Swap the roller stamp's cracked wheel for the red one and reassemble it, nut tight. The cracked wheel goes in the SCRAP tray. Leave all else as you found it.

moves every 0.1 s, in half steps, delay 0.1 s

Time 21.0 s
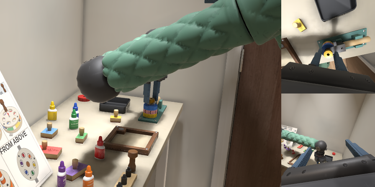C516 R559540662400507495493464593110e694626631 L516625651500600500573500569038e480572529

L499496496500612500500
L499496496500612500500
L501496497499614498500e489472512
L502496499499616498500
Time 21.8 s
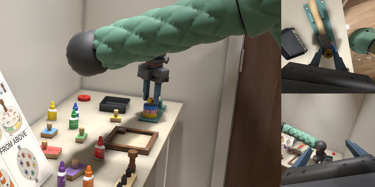C516 R559540662400507495493464593110e694626631 L516625651500600500565500424038e473557532

L501496497500612500500
L499498498500614500500
L499496498500616500500
L499496496500616500500
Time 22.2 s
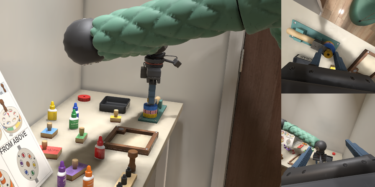C516 R559540662400507495493463593110e694626631 L516625651500600500492500400038e471550534

L501496497500616500500
L501498497500614500500
L501496497500612500500
L499496496500604500500
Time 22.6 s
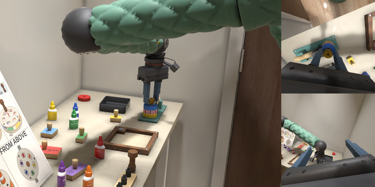C516 R559540662400507495493463593110e694626631 L516625651500600500421500438038e469544536

L499496498500570500500
L501498497500530500500
hold
hold
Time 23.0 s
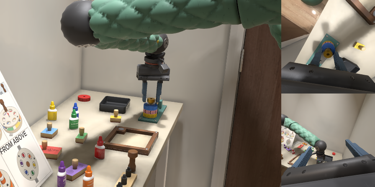C516 R559540662400507495493463593110e694626631 L516625650500600500401500484038e469540537

L499496498500498500462
hold
hold
hold
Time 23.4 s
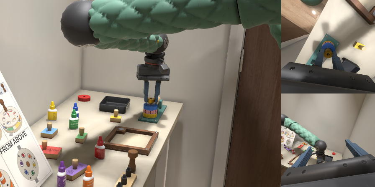C516 R559540662400507495493463593110e694626631 L516625651500600500401500484026e469540537

L501498497500492500500
L501498497500456500500
L501496497500414500500
L501496497500392500500
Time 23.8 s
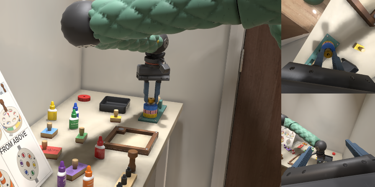C516 R559540662400507495493463593110e694626631 L516625651500600500404500473026e469541537

L499496498500388500500
L499498498500386500500
L501498496502384499500
L501498496502386499500
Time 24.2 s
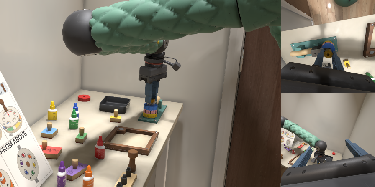C516 R559540662400507495493464593110e694626631 L516625651500600499451499413026e470547535

L501496497500384500500
L499496498500386500500
L499496498500386500500
L499496498502386499500
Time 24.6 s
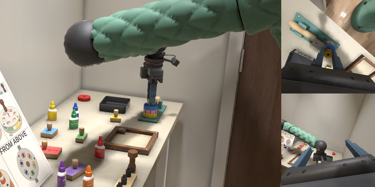C516 R559540662400507495493463593110e694626631 L516625650500600499529499404026e472553533

L501496497501386502500
L501496497501386502500
L501496497501384502500
L499498498500388500500
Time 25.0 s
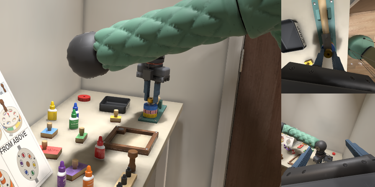C516 R559540662400507495493464593110e694626631 L516625650500600500590500455026e474560532

L499498498500388500500
L499498498500386500500
L499498498501386502500e527548500
L499498498501386502500
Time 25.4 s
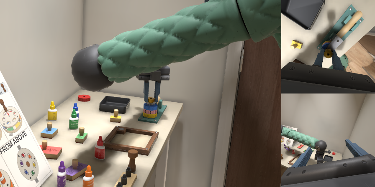C516 R559540662400507495493463593110e694626631 L516625650501600500594500533026e477567530

L499498498501386502500
L499498498500386500500
L499498498500386500500
L501498497500384500500
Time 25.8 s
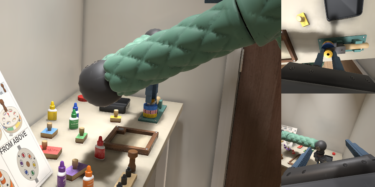C516 R559540662400507495493464593110e694626631 L516625651500600500542500591026e482577529

L501498497501388502500
L501496497501386502500
L499496498500392500500
L499498498500430500500
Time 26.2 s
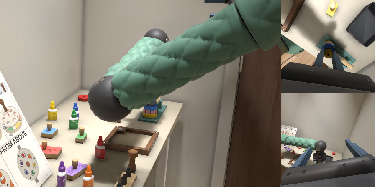C516 R559540662400507495493464593110e694626631 L516625650500600500463500593026e489586528

hold
hold
hold
L499498496500500500512
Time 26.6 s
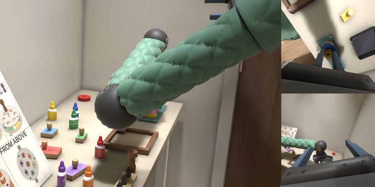C516 R559540662400507495493463593110e694626631 L516625651500600500437500577026e492590528

hold
hold
L501496497
L501496497500524500500
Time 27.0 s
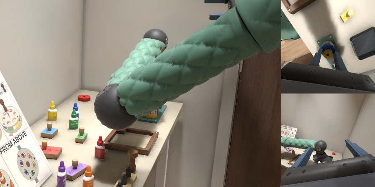C516 R559540662400507495493464593110e694626631 L516625650500600500436500577038e492590528

L501496497500568500500
L501496497502600499500
L499496498502610499500
L499498498500612500500
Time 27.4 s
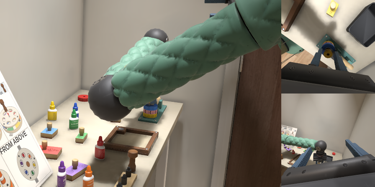C516 R559540662400507495493464593110e694626631 L516625650500600500481500598038e488585528

L499496498500614500500
L501496496500612500500
L501496496502614499500
L501496497500614500500
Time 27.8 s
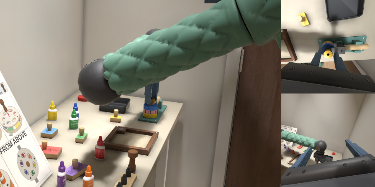C516 R559540662400507495493464593110e694626631 L516625650499600500557501582038e481575529

L499496498499614498500
L499496498499616498500
L499498496500616500500
L501496497502612499500
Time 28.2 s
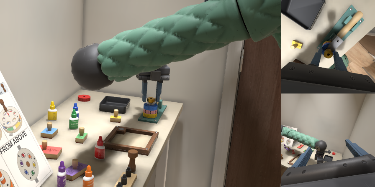C516 R559540662400507495493464593110e694626631 L516625650500600500599500515038e476566531

L501496497502614499500
L501496497500614500500
L501496497500614500500
L499496498499612498500
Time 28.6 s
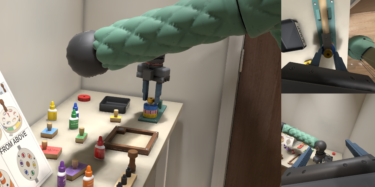C516 R559540662400507495493463593110e694626631 L516625650499600500579501439038e473558532

L499498498499614498500
L499496498500614500500
L501496496500614500500
L501496497500614500500
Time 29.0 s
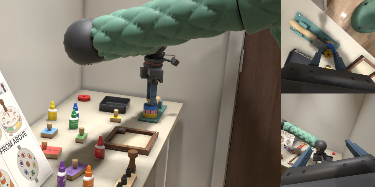C516 R559540662400507495493464593110e694626631 L516625651500600500510500401038e471551534

L501498497500614500500
L499496498502616499500
L501496496500612500500
L499496498500614500500
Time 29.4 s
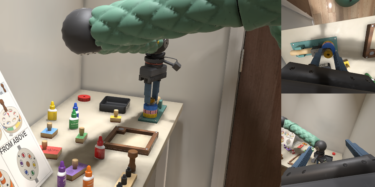C516 R559540662400507495493464593110e694626631 L516625650500600500436500423038e469545535

L501498497500614500500
L499496498500590500500
L501496497500546500500
L501498497
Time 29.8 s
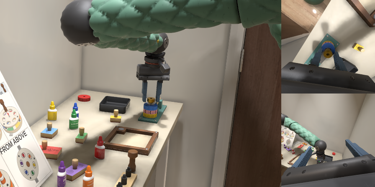C516 R559540662400507495493464593110e694626631 L516625650500600500402500482038e469540537

hold
L501498497500500500500
hold
hold
L499496496500500500462
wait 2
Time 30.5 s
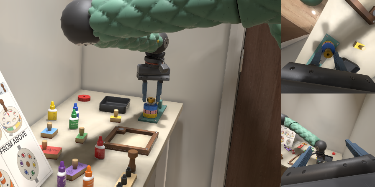C516 R559540662400507495493464593110e694626631 L516625650500600500401500484038e469539537

hold
hold
hold
L501498497500476500500
L501498497500434500500
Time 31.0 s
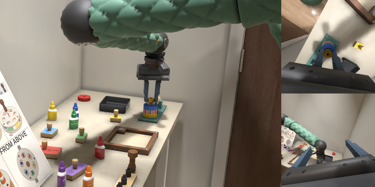C516 R559540662400507495493463593110e694626631 L516625650500600500401500483026e468539537

L501498497500402500500
L501498497500392500500
L499498498502390499500
L499498498502390499500
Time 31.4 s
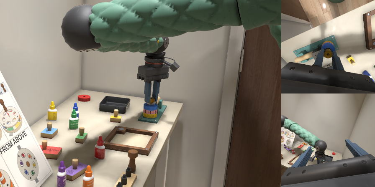C516 R559540662400507495493464593110e694626631 L516625650500600499433499426026e469543536

L499498498502390499500
L501498497500390500500
L501498497502386499500
L499498498502388499500
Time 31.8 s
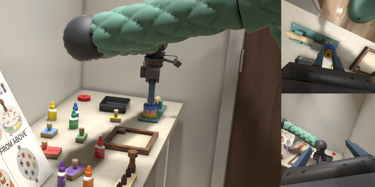C516 R559540662400507495493464593110e694626631 L516624650500600499504499400026e471549534

L499498498502388499500
L499498498501390502500
L499498498501390502500e518542496
L499498498500390500500
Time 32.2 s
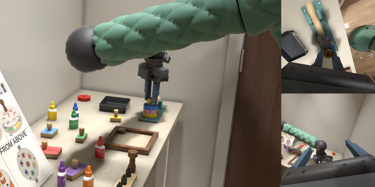C516 R559540662400507495493463593110e694626631 L516624651500600500573500432026e472555533

L499498496502388499500
L501498497501392502500
L501498497501390502500
L499498498501390502500
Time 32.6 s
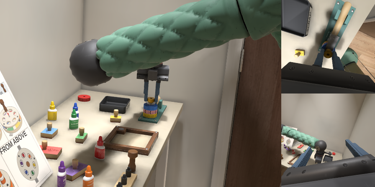C516 R559540662400507495493464593110e694626631 L516624651500600500600500504026e475563531

L499498498500390500500
L499498498500390500500
L501498497501390502500
L501498496501388502500
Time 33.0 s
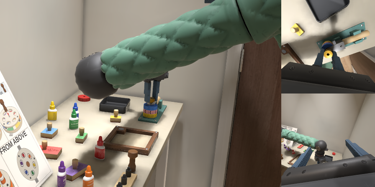C516 R559540662400507495493464593110e694626631 L516624651500600500569500573026e479571530

L499496498500404500500
L499496498500432500500
L501494497500452500500
L501494497500460500500
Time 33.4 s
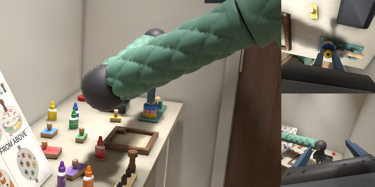C516 R559540662400507495493464593110e694626631 L516624650500600500515500599026e483578529

L499494498500462500500
L501496497500462500500
L501496497500470500500
L501496497500484500500
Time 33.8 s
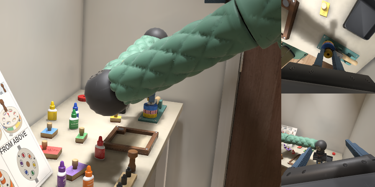C516 R559540662400507495493464593110e694626631 L516624651500600500488500599026e485581529

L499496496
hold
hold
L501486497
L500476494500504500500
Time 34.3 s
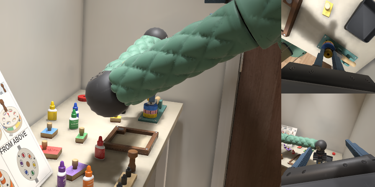C516 R559540662400507495493464593110e694626631 L516624650500600500484500599026e486582528

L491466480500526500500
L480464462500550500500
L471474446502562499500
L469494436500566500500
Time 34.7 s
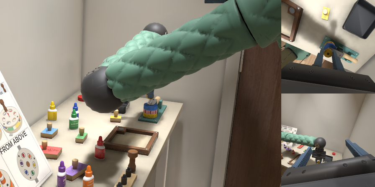C516 R559540663400507495493464593110e694626631 L514618647500600500501500600027e482578526

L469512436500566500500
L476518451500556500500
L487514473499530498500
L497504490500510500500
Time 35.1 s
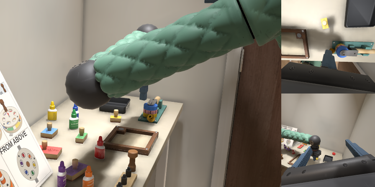C516 R559540662400507495493463593110e694626631 L508620636500600500544500590000e475573514

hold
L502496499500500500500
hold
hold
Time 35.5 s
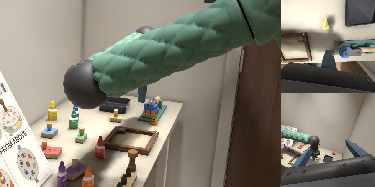C516 R559540662400507495493464593110e694626631 L507620635500600500548500588000e475572513

L515498500496526499540
L526500502492554496500
L533498504490568495500
L532500502490568495500
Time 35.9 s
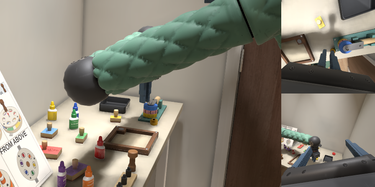C516 R559540662400507495493463593110e694626631 L510621635501600497563502578012e475571515

L532500502488570495500
L530502503488568495500
L530504503490568495500
L527510500490568495500
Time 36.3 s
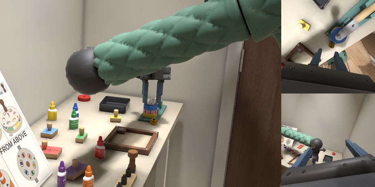C516 R559540662400507495493463593110e694626631 L517622636500599487594504533040e474567523

L516516499490568495500
L508524498490564495500
L501530497492548496500
L501532496495530497500
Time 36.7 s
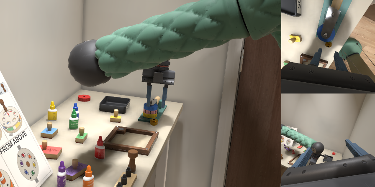C516 R559540662400507495493464593110e694626631 L520626636496598481599501487040e475563529

L501520496
L501506496500504500500
hold
hold
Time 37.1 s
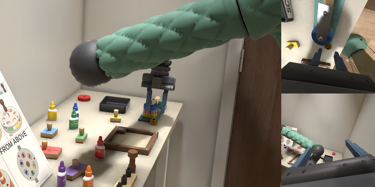C516 R559540662400507495493464593110e694626631 L520630636495598480598500478040e475564530

L499522498
L497546499
L499552498
L499536498
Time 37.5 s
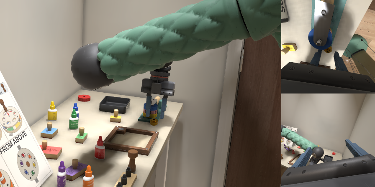C516 R559540662400507495493464593110e694626631 L520636636495598480598500478040e476566530

L501518497
hold
hold
hold
L499498496500500500460
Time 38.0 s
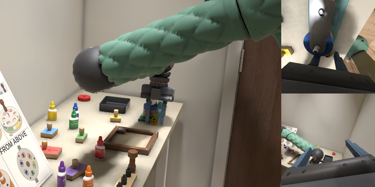C516 R559540662400507495493463593110e694626631 L520640636495598480598500478040e477568530

hold
hold
hold
hold
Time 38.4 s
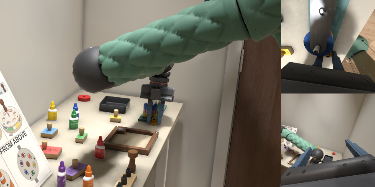C516 R559540662400507495493464593110e694626631 L519640636495598480598500478026e477568530

hold
L501490496
L500478494
L500472492506510492500
L502476493516528478500
L503480491525542467500
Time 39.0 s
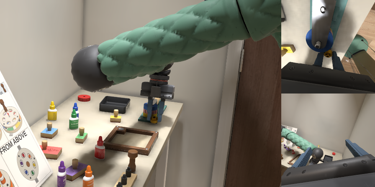C516 R559540662400507495493464593110e694626631 L520637635496598481597499476026e476566529

L505482488528546464500
L503484484528546464500
L505486484530548463500
L505488482528548464500
